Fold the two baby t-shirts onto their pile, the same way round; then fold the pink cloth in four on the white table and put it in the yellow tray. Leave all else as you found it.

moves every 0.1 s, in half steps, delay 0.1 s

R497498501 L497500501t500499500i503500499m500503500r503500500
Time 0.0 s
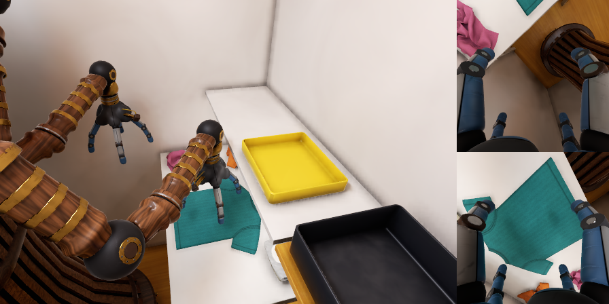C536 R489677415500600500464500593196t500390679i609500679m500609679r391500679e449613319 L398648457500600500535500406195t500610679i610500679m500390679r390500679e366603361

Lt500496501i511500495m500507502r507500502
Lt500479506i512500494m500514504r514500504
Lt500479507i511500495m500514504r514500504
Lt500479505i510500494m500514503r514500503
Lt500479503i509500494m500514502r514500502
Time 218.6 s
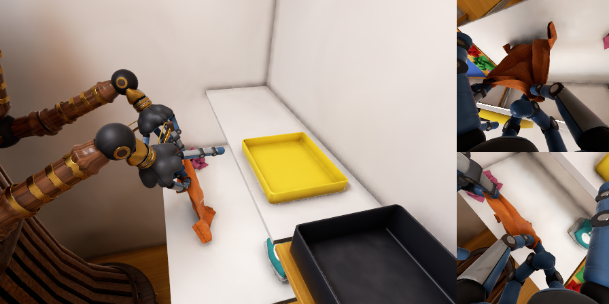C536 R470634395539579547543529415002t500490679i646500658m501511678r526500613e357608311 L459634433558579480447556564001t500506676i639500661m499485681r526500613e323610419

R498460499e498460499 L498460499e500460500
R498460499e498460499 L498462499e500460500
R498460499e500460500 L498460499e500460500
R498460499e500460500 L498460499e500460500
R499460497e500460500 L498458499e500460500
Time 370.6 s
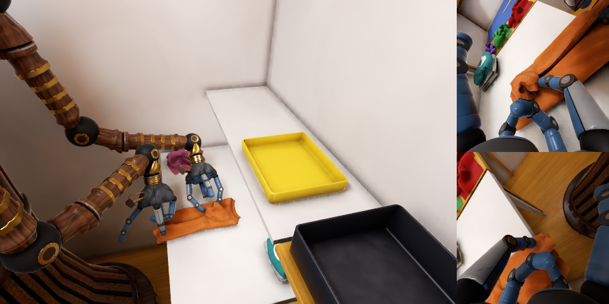C536 R447697390520584449476555580013t500497674i640500661m500529679r525500614e396628329 L486697422531553421406506467042t500533681i639500661m500472681r526500613e372626442

Lt500500498m500494500
Lt500497498m500494500
Lt500499500m500497499
Lm500499498
R497500501 L498498499t500501500
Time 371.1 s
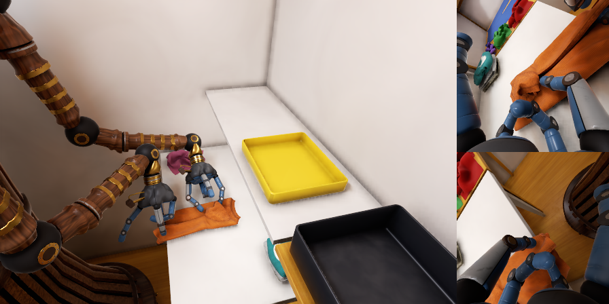C536 R447697390520584449476555580013t500497674i640500661m500529679r525500614e396628329 L486697422531553421406506467050t500534679i639500661m500465680r526500613e372626442

R496498505502500501500 L498498504
R493498510 L496498509
R490498517504500500500 L493498515
R488498523505500498500 L492496523
R482496525509498500500 L491492531502502501500
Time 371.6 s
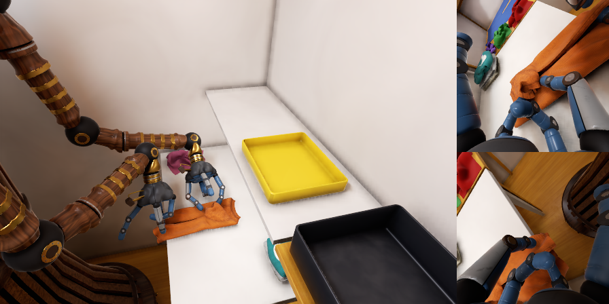C536 R446697393520584450476553581013t500497674i640500661m500529679r525500614e397628330 L485697424531553421406506467050t500534679i639500661m500465679r526500613e372626442

R477496522513496499500 L489488534504500502500
R472492514517494497500 L484484535505500502500
R470488504520492494500 L483482532508500501500
R470486499523490493500e433502454 L483478528509500500500
R471486496523488493500 L483476528509498500500
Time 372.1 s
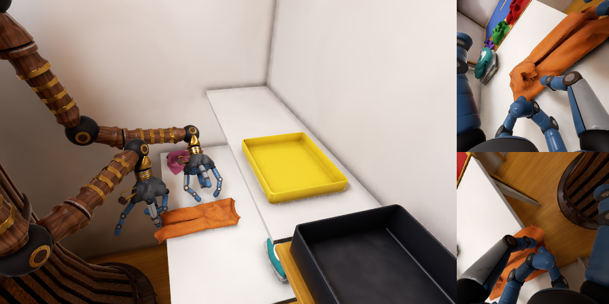C536 R439695399525590465473541587013t500497674i640500661m500530679r525500614e386629323 L482693435530557424406507467050t500535679i639500661m500465679r526500613e370626443

R476484494523488493500 L482476529511498500500
R484484491522488495500 L483476528510500502500
R489486486520488496500 L483474528512500503500
R492486479519488497500 L482474529513500501500
R495484472519488497500 L481474529513500501500
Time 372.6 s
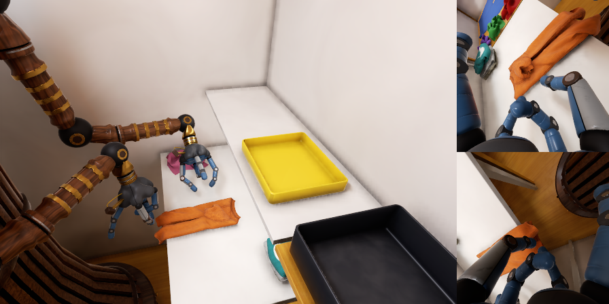C536 R435691397531594487465524590013t500497674i640500661m500530679r525500614e368627310 L477687443531565431406509467050t500535679i639500661m500465679r526500613e365627441

R498484466519486497500 L480474526514500502500
R500486461516486498500 L480472524514500502500
R503486455515486500500 L483472523514500502500
R505486454515488500500 L484476521514500502500
R507488455513488499500 L483478519513500501500
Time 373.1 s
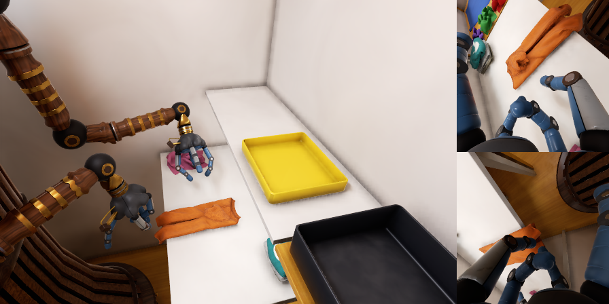C536 R435687388531595506453510588013t500497674i640500661m500530679r525500614e353620296 L472680451530574440406512468050t500535679i639500661m500465679r526500613e362628440

R507490455511488500500 L485478518513500501500
R508490458508488501500 L486480516512500503500
R507490464506490501500 L489482510510502502500
R507492470505494502500 L491486509508502501500
R504494477504496502500 L493490506506500501500
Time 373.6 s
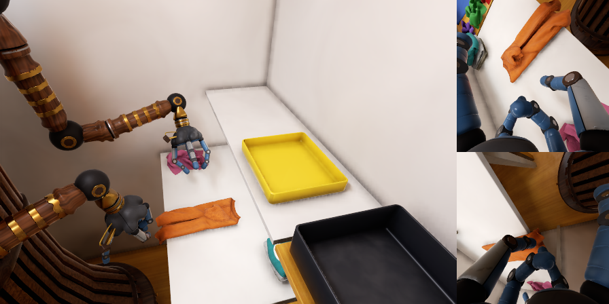C536 R437685378529594518444502583013t500497674i640500661m500530679r525500614e347616288 L469675456529581448406515470050t500535679i639500661m500465679r526500613e360628439

R503496484502496501500 L494494504
hold
hold
hold
hold
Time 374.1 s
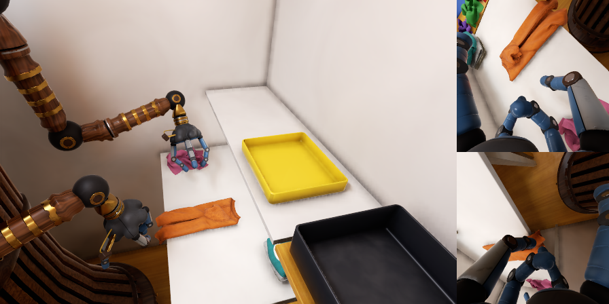C536 R438684375528594520442500582013t500497674i640500661m500530679r525500614e346615286 L468675457529582450406515470050t500535679i639500661m500465679r526500613e359628438

hold
Rt500492504i501500500m500507502r496500513
Rt500468512i503500499m500529507r460500556
Rt500430513i504500498m500556506r386500569
Rt500413502i504500498m500562500r353500536
Rt500439495r371500490
Rt500469493i501500499m500530492
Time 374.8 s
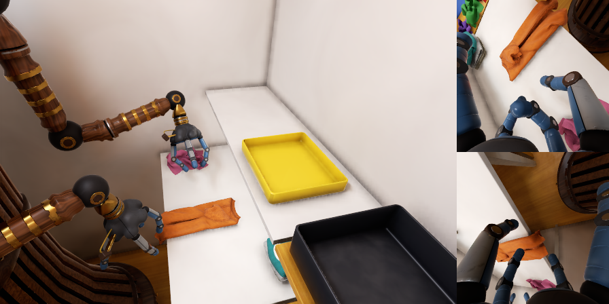C536 R438684375528594520442500582155t500414687i646500658m500588685r403500684e346615286 L468675457529582450406515470050t500535679i639500661m500465679r526500613e359628438

Rt500484495m500516495
Rr488500490
Rt500493498
Rt500490496i505500495m500501499
Rt500485492m500491502r499500499
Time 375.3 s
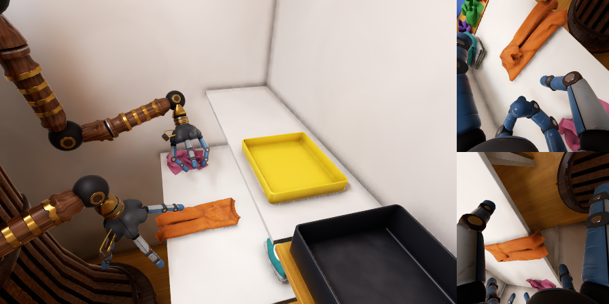C536 R438684375528594520442500582196t500389679i641500662m500610679r355500658e346615286 L468675457529582450406515470050t500535679i639500661m500465679r526500613e359628438

Rt500489493m500486504
Rt500496497m500486504
Rm500486503
Rm500486502
Rm500486502
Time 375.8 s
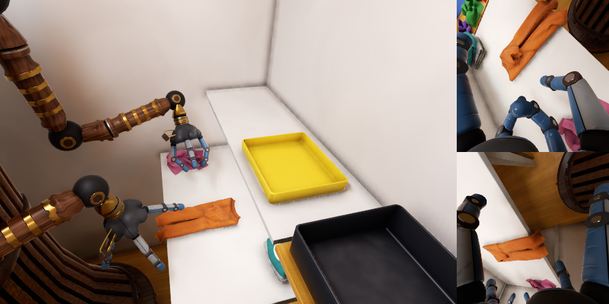C536 R438684375528594520442500582194t500378673i642500661m500591684r354500658e346615286 L468675457529582450406515470050t500535679i639500661m500465679r526500613e359628438

Rm500489502
Rm500490502
Rm500491502
Rm500490501
Rt500499499m500490501
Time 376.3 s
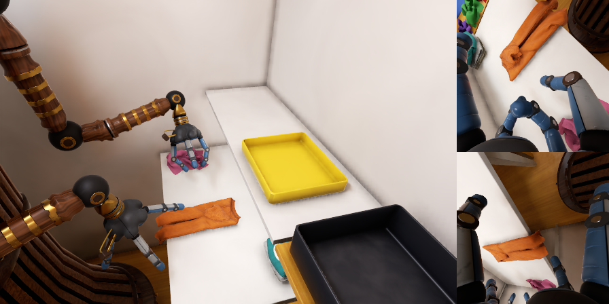C536 R438684375528594520442500582177t500378673i642500661m500575687r354500658e346615286 L468675457529582450406515470050t500535679i639500661m500465679r526500613e359628438

Rt500498499m500490500
Rm500490500
R496502498499496497500m500491501
R494504499498492495500t500499500m500492501
R489508500499488493500t500499500m500491500
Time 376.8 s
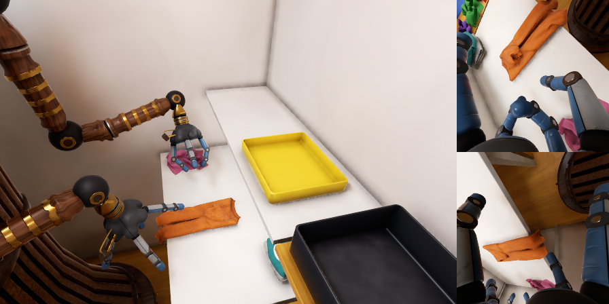C536 R438684375528594519441501580165t500376672i642500661m500560687r354500658e346615285 L468675457529582450406515470050t500535679i639500661m500465679r526500613e359628438

R485512500498484490500t500498500m500490500
R482514501495478487500m500490499
R480518504493474486500t500499499m500490499
R480520506491472485500t500499499m500490499
R481518509491470485500m500491499
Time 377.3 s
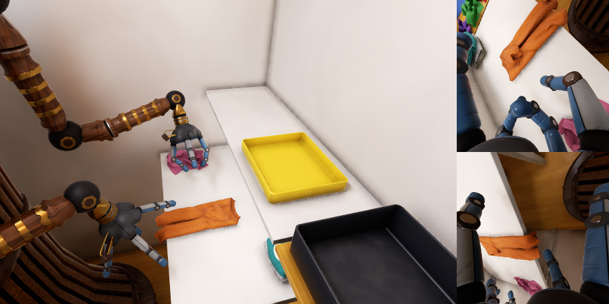C536 R434688376534592521427512567152t500374671i642500661m500546687r354500658e347612278 L468675457529582450406515470050t500535679i639500661m500465679r526500613e359628438

R484518510491470485500m500491499
R488520512491472485500t500499500m500490498
R490520513491474485500m500490498
R492518514490474482500t500499500m500490498 L498498499
R492518518488474483500m500491498
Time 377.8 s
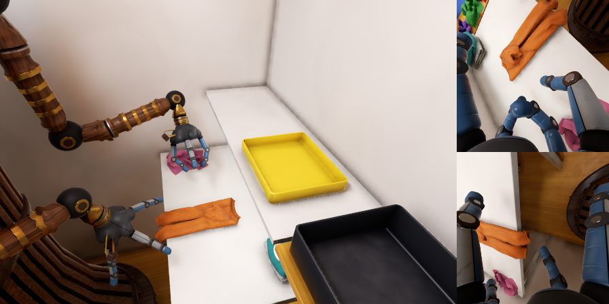C536 R431694379541588523414528543140t500372671i642500661m500531685r354500658e352613274 L468675457529582450406515470050t500535679i639500661m500465679r526500613e360628438

R491516520488476483500t500499499m500491497
R492516523486478483500m500490497
R491516525485478480500t500499499m500491497
R490518526483478479500m500491497
R491520525480480480500
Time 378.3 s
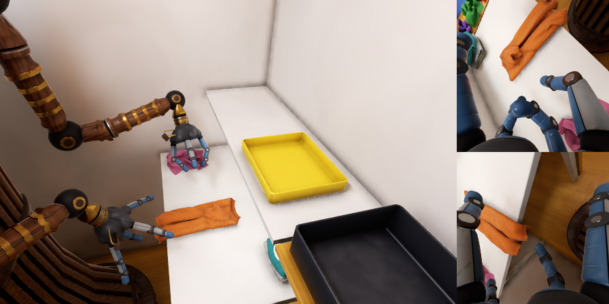C536 R429699386551583522414548518127t500371670i642500661m500517681r354500658e358616277 L468675457529582450406515470050t500535679i639500661m500465679r526500613e360628438

R492522527482482481500e515518529
R491526529483480479500
R498532530484480482500
R503538528484480486500
R507538523487484490500
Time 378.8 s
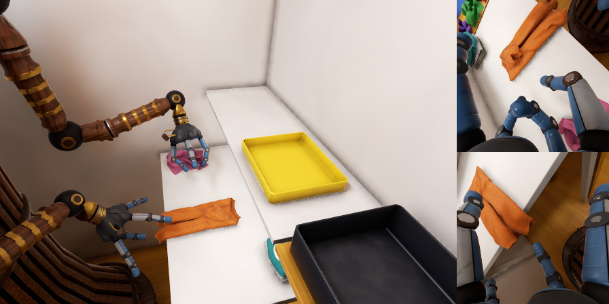C536 R428705393561577519422563495122t500371670i642500661m500513679r354500658e362620283 L468674457529582450406515470050t500535679i639500661m500465679r526500613e359628438

R508534517490488493500
R508524512491492496500
R506518507495496498500
R503510503498498499500
hold
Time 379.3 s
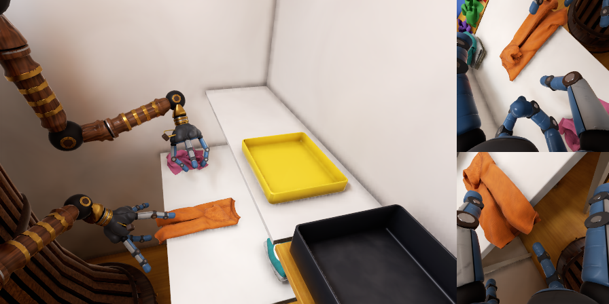C536 R431713398564575517428567481122t500371670i642500661m500513679r354500658e368623290 L468675457529582450406515470050t500535679i639500661m500465679r526500613e359628438

hold
R503502499
R506506501
R510508502
R514508504
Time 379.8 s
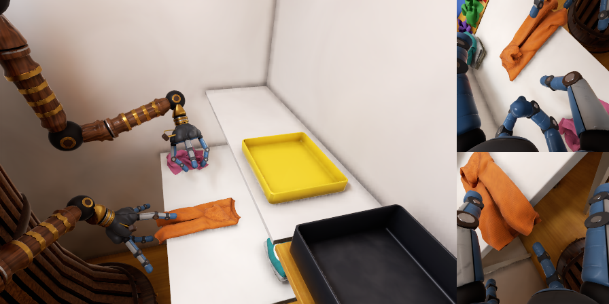C536 R432715398564575518428566480122t500371670i642500661m500513679r354500658e368624291 L468675457529582450406515470050t500535679i639500661m500465679r526500613e359628438

R520508505
R524506504
R528500506
R528496506
R525494507
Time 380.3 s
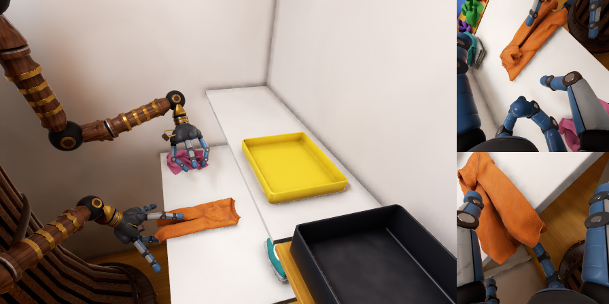C536 R439716400564575517428566480122t500371670i642500661m500513679r354500658e370625293 L468675457529582450406515470050t500535679i639500661m500465679r526500613e359628438

R524490506
R515482505
R506474501
R501468498
R498468499
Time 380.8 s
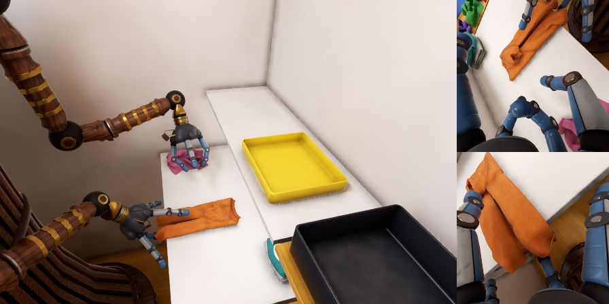C536 R443712401564575518428566480122t500371670i642500661m500513679r354500658e371625294 L468675457529582450406515470050t500535679i639500661m500465679r526500613e359628438

R496470498
R496470498
R496472498
R496478498
R496484498
